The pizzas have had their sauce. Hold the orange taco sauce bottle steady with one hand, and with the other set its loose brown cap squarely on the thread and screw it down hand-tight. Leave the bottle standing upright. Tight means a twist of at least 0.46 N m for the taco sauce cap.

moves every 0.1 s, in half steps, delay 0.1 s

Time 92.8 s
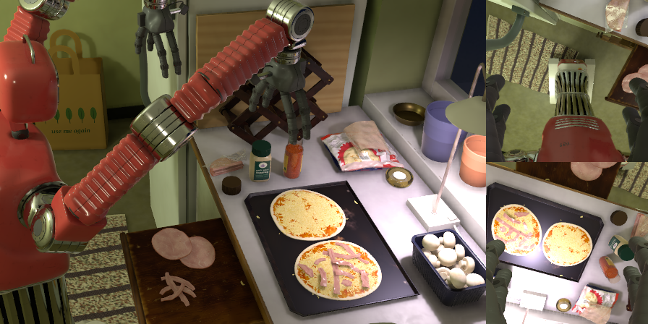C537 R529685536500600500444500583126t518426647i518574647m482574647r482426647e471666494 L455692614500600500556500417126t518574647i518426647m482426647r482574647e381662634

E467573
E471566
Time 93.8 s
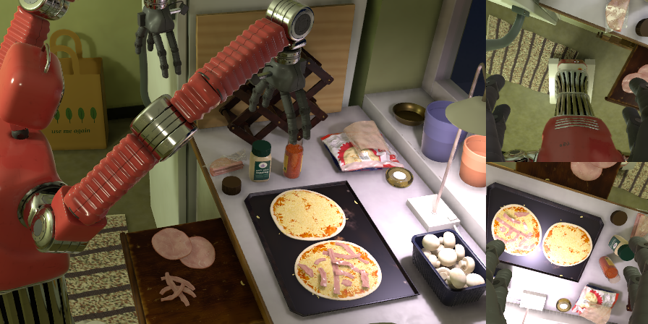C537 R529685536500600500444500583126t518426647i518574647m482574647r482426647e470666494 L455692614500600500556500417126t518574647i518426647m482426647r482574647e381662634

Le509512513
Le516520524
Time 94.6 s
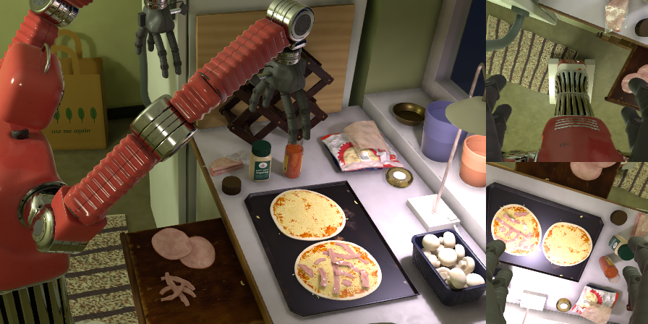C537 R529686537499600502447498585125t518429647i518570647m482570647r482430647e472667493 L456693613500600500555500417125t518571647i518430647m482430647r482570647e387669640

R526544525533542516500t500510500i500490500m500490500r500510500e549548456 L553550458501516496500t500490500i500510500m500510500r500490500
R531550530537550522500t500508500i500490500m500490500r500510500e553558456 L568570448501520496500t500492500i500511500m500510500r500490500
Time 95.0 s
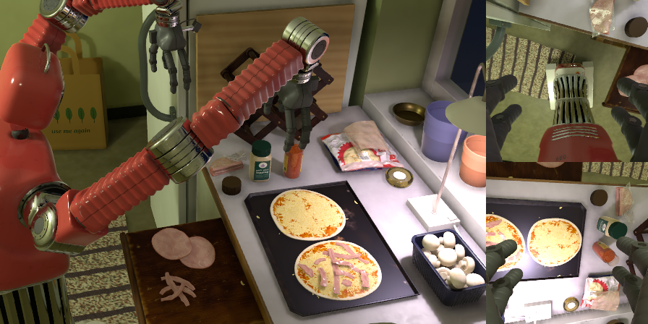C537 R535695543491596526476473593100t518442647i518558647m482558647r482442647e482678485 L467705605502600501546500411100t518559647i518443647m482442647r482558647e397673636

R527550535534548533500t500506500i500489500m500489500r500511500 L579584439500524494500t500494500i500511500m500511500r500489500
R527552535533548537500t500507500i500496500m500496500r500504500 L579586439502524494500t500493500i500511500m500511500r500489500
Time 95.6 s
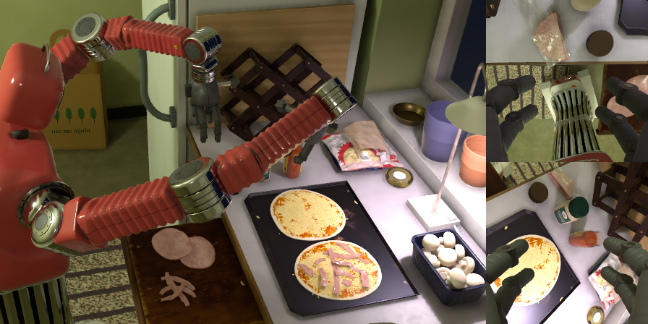C537 R543711556477575563537447576075t518454647i518545647m482545647r482455647e491693477 L492733586507600501521499402071t518546647i518459647m482459647r482541647e418689622

R526552539527534550500t500499500i500501500m500501500r500499500 L561570452502520494500t500496500i500501500m500501500r500499500
R522552538526530552500t500501500i500500501m500500501r500500501 L542548467501514496500t500494499i500515498m500515498r500485498
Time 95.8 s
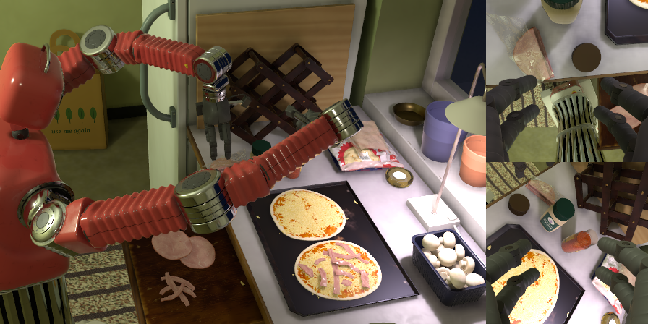C537 R546717560474563573556448565073t518453647i518541646m482541646r482459646e493699476 L500741581509600501514500401063t518540647i518462647m482462647r482538647e423694616

R521552540525528554500t500504499i500501500m500501500r500499500 L525528478501508496500t500499500i500501500m500501500r500499500
R521552540524524558500r500499500 L511512491t500497500i500503500m500503500r500497500
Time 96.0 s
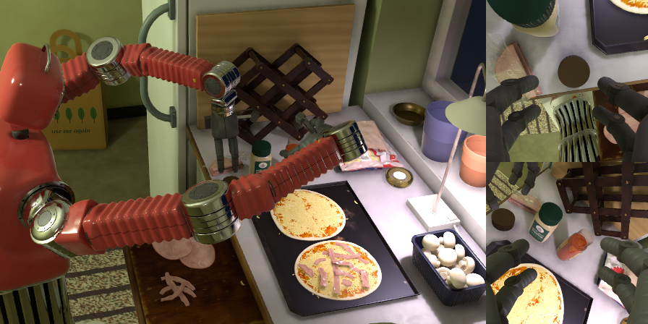C537 R548722565471552581571455554073t518454647i518542647m482542647r482458647e496705476 L504746578510599501509500400055t518538646i518467646m482467646r482533646e425697613

R521552542524520560500t500501500 Li500495500m500495500r500505500
R522552544524518560500 Li500497500m500497500r500503500
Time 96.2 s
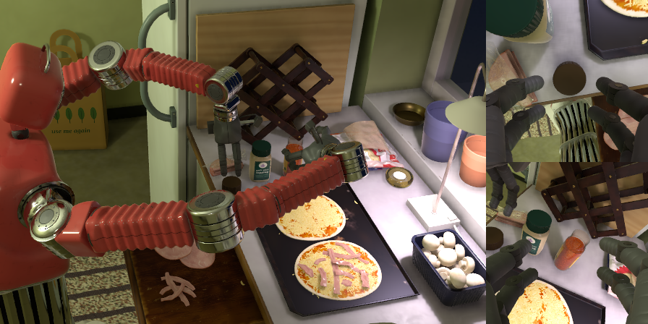C537 R551727569468538587584468544071t518456646i518543647m482543647r482457647e498712478 L505747577511599501508500400055t518537647i518466647m482466647r482534647e425698613

R520550544524514558500
R515540534520510546500e515546534 L498496499
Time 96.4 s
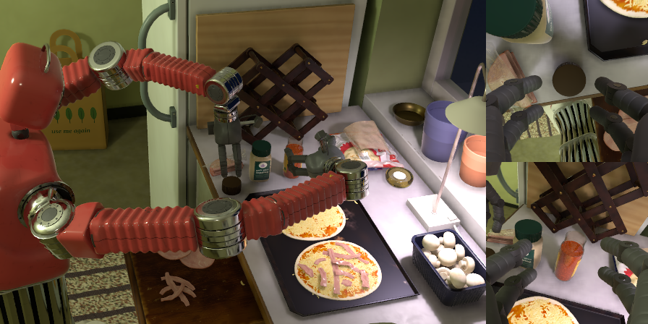C537 R554734575467520592592487536072t518456647i518544646m482544646r482456647e500719482 L505747577511599501508500400056t518537647i518464646m482464646r482536646e425697613

R509528524513506533500e509522532
R503508511507502517500
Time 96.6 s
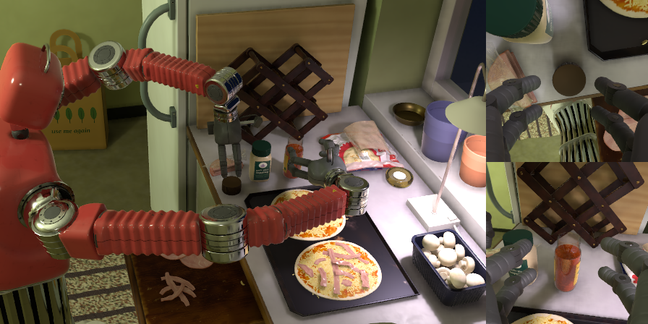C537 R555737578467511594594498533072t518456647i518544646m482544646r482456647e501722485 L505747577511599501508500400057t518537647i518464647m482464647r482536647e425697613

R499502504 L498496499500502500500
hold
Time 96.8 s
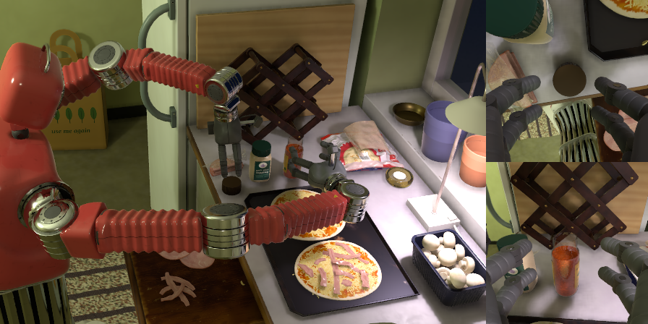C537 R555737578467509594594500533072t518456647i518544646m482544646r482456647e502723486 L505747577511599501508500400057t518537647i518464647m482464647r482536647e425697613

hold
hold
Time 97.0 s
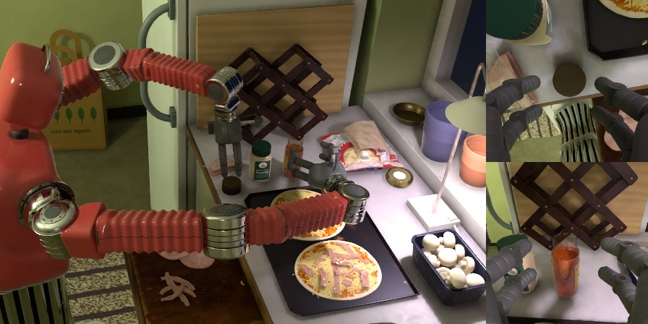C537 R555738579467509594594500533072t518456647i518544646m482544646r482456647e502723486 L505747577511599501508500400057t518537647i518464647m482464647r482536647e425698613

hold
R499494498 L497496497
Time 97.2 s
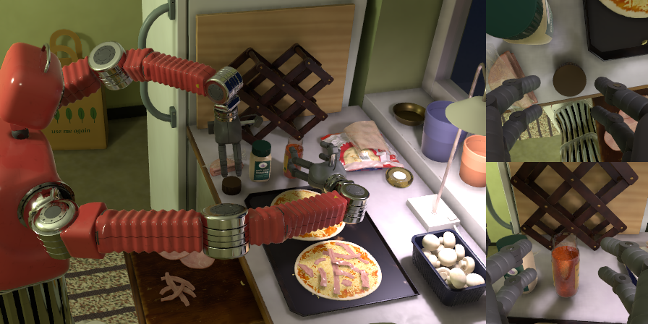C537 R555738579467509594594500533072t518456647i518544646m482544646r482456647e502723486 L505747577511599501508500400057t518537647i518464647m482464647r482536647e425698613

R497492497
L496494499
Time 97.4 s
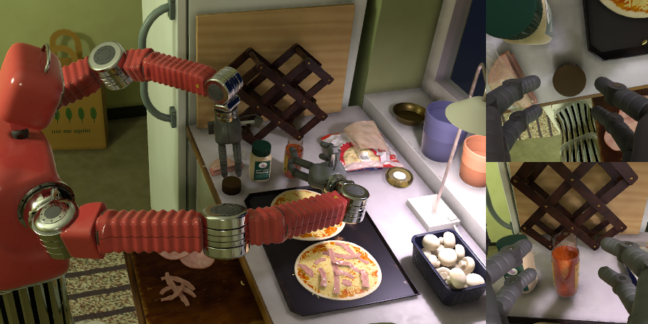C537 R555737578467509594594500533072t518456647i518544646m482544646r482456647e502722486 L505747577511599501507500400057t518537647i518464647m482464647r482536647e425697613

R496496499
hold
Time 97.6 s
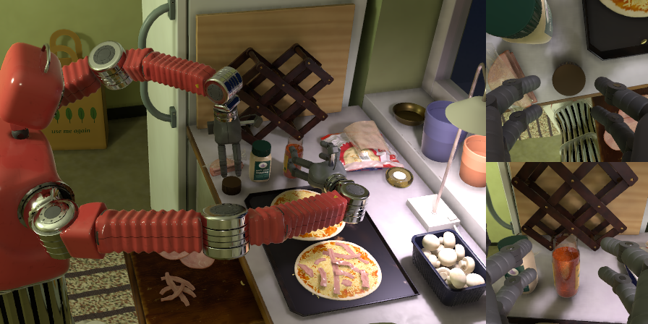C537 R555737578467509594594500533072t518456647i518544646m482544646r482456647e502722486 L505747577511599501507500400057t518537647i518464647m482464647r482536647e425697613

hold
R494502505t500501500 L501506498
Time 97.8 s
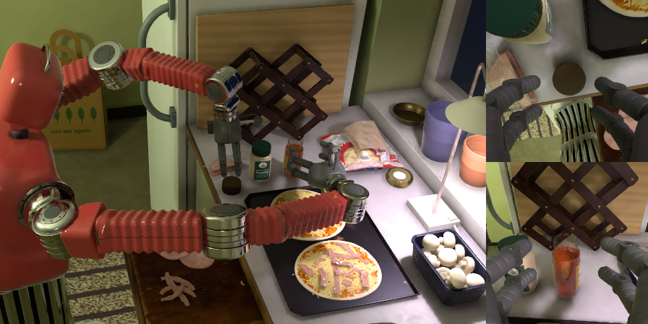C537 R555737578467509594594500533072t518456647i518544646m482544646r482456647e502722486 L505747577511599501508500400057t518537647i518464647m482464647r482536647e425697613

R493508510 L501516496
R489522524498500499500 L504536495
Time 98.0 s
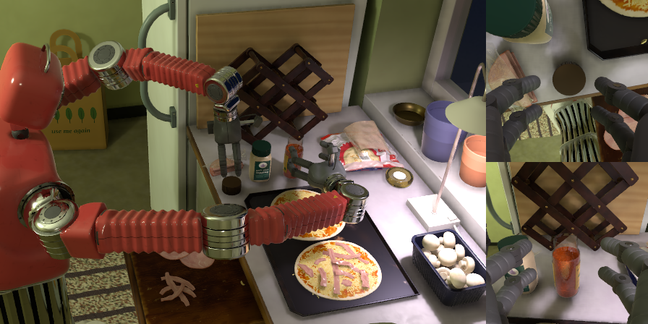C537 R554738579467509594594500533072t518456647i518544646m482544646r482456647e502722486 L505748577511599501508500400057t518537647i518464647m482464647r482536647e425698613

R483534535496500499500 L506548495t500498500i500502500m500502500r500498500
R478548544496500499500 L506554495500498500500t500495500i500505500m500505500r500495500
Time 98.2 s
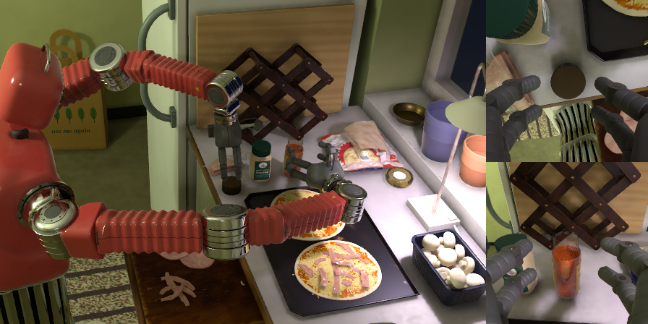C537 R553742583467511594594500533072t518456647i518544646m482544646r482456647e502723487 L506754576511599501508500400056t518536647i518464647m482464647r482536647e426701613

R480554544496500499500t500502500i500498500m500498500r500502500 L502546499t500495500
R483548541496500499500t500505500i500495500m500495500r500505500 L501534498t500495500i500505500m500505500r500495500
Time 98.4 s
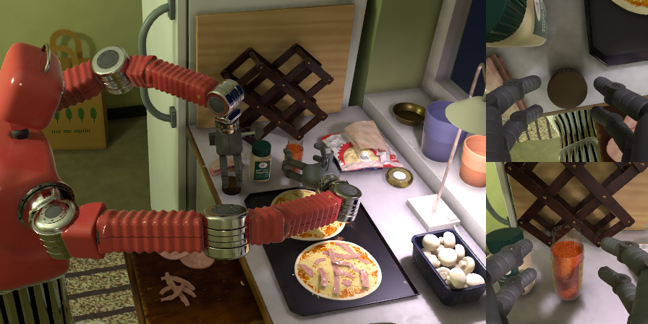C537 R551746586467511594594500533071t518456647i518544646m482544646r482456647e502725489 L506758576511599501508500400051t518533647i518466647m482466647r482534647e427703614

R486536533496500499500 L500522500t500495500i500505500m500505500r500495500
R489522522t500505500i500495500m500495500r500505500 L498510499t500495500i500505500m500505500r500495500
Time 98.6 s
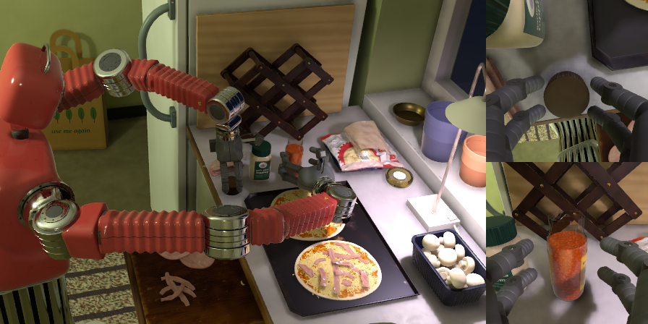C537 R550751591467513593594500534066t518459647i518541646m482541646r482459647e502727491 L506762576511599501509500400046t518531647i518469647m482469647r482531647e428704615

R494516513t500505500i500495500m500495500r500505500 Lt500494500i500505500m500505500r500495500
Rt500505500i500495500m500495500r500505500 Lt500494500i500505500m500505500r500495500
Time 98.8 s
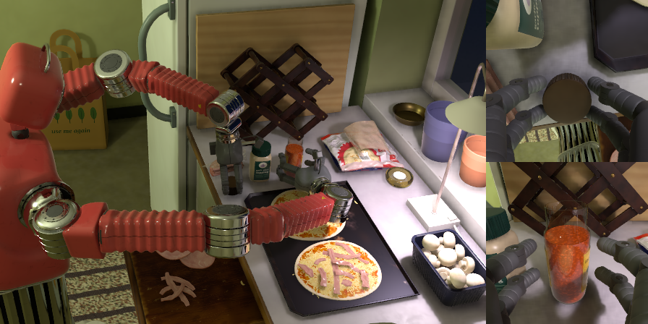C537 R549754593467513593594500533061t518462647i518539646m482539646r482461647e503728492 L506763576511599501508500400039t518527647i518472647m482472647r482528647e428704615

R498500501t500505500i500495500m500495500r500505500 Lt500499500i500505500m500505500r500495500
Rt500505500i500495500m500495500r500505500 Lt500498500i500502500m500501500r500499500
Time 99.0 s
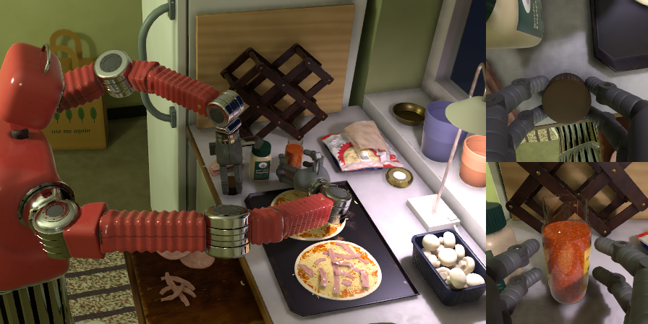C537 R549755593467514593594500533054t518465647i518536647m482536647r482464647e503728492 L506763576511599501509500400036t518525647i518473647m482473647r482526647e428704615

Rt500505500i500495500m500495500r500505500 Lt500485494i500520493m500520493r500480493
Rt500505500i500495500m500495500r500505500 Lt500471487i500537482m500537482r500463482
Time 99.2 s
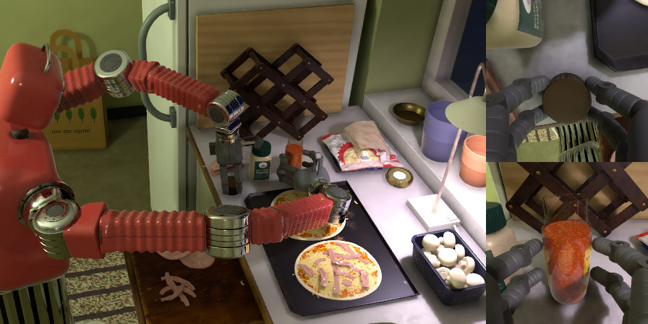C537 R549755593467513593594500533049t518468647i518533647m482533647r482467647e503728492 L506763576511599501509500400036t518526647i518474647m482474647r482526647e428704615

R498496499t500501500i500499500m500495500r500505500 Lt500463481i500548471m500548471r500452471
Rm500499500r500505500 Lt500466482r500454473
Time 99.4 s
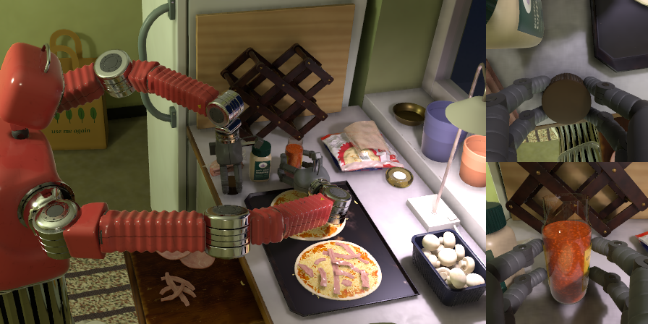C537 R549755593467514593594500533046t518469647i518532647m482531647r482470647e503728492 L506763576511599501509500400031t519523646i518476646m482475646r482524646e428704615

Rt500502500i500499500r500501500 Lt499467483
Rt500516495i500479494m500480494r500520494 Lm500547472r500454473
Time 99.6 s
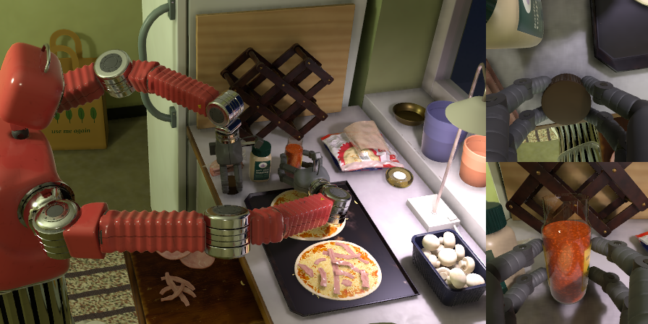C537 R549755593467514593594500533047t518469647i518532647m482531647r482471647e503728492 L506763576511599501509500400029t520521645i518476645m482476646r482523646e428704615

Rt500529489i500461484m500461484r500537484 Lm500546473
Rt500537482i500449473m500450472r500549472 L499494498
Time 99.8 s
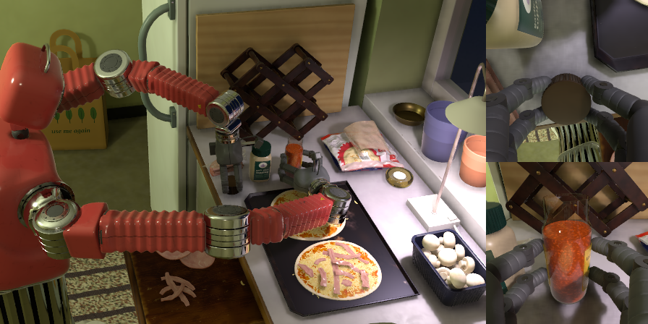C537 R549755593467514593594500533044t518471647i518531646m482529646r482472646e503728492 L506763576511599501509500400029t520521645i518476645m482476646r482523646e428704615

R499490496t500536483m500451473r500547473 L499486498
R500482492i500451474r500546474 L498474499500496500500
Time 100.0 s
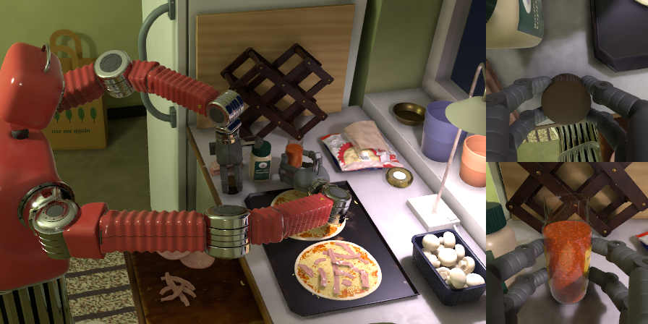C537 R549755593467514593594500533042t518472646i518530646m482528646r482474646e503728492 L506762576511599501509500400029t520521645i518476645m482476646r482523646e427704615

R500472485 L495460503498478501500
R498466480500496500500 L493448504495456503500
